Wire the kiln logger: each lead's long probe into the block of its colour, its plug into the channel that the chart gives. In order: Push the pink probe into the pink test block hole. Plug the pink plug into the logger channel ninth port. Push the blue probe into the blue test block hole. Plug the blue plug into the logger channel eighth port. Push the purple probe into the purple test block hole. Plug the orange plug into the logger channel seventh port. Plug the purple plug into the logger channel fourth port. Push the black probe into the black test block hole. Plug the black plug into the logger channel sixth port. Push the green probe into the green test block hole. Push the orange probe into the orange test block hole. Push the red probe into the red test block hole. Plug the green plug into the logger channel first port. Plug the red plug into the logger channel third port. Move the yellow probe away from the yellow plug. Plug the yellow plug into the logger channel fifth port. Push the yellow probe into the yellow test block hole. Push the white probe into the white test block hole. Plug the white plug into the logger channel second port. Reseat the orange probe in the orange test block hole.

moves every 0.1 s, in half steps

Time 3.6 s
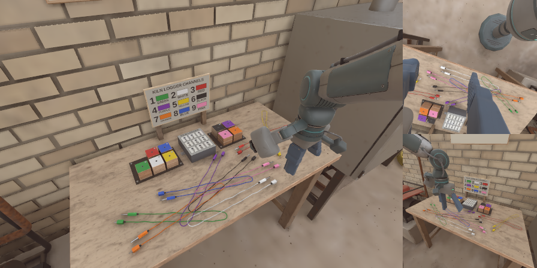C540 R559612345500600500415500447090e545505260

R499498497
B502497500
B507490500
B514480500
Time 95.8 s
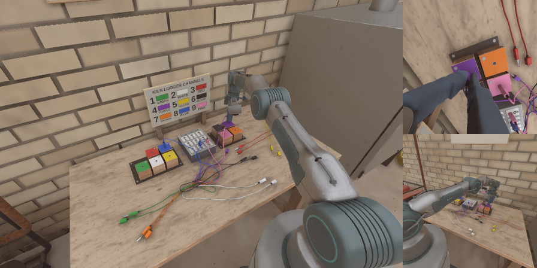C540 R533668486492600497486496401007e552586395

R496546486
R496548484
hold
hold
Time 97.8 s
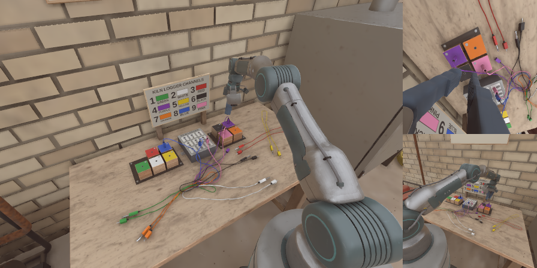C540 R529650477486599492479489403019e552565390

R443470405472536524500
R441478399469540524500
R435482392465542523500
R433484387464542523500
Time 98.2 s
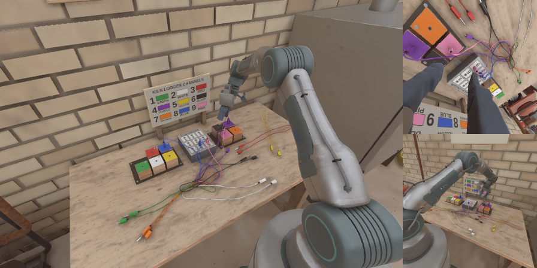C540 R517646457467592479458466416054e553550383

R431488386463544520500
R434490390461544517500
R437494391461542514500
R436496392459542512500
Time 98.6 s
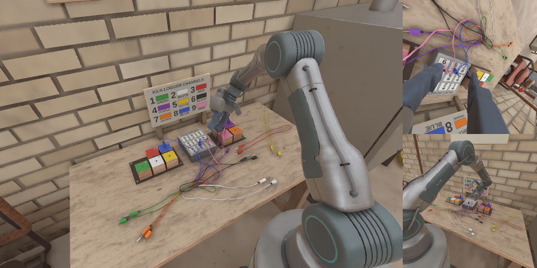C540 R502644432446579469440439448054e552540376

R436496393458542510500
R436498393458542506500
R439500393458540503500
R436502392456540502500
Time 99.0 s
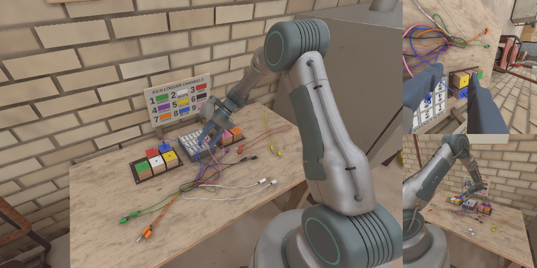C540 R489644411434567466433427487054e549533369

R436502393455540499500
R437506390454538496500
R436506387453536495500
R434508386456534492500
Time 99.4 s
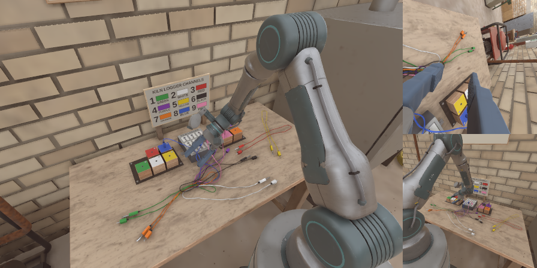C540 R475645389426557465433432530054e543529363

R434510386456534488500
R436512384456530486500
R436514383458528486500
R435516385462526483500
